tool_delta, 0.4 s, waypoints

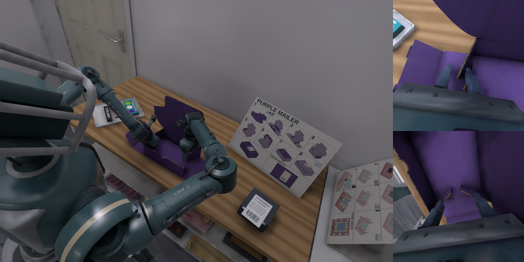R 46 740 634, 0 100 1, 55 -1 84, 70. L -142 791 773, 15 77 63, 83 25 -50, 33. Base. Camera 821, 7 68 73, 99 -10 0

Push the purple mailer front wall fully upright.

R501499509501500500500 L522500434497499509500 B500500500
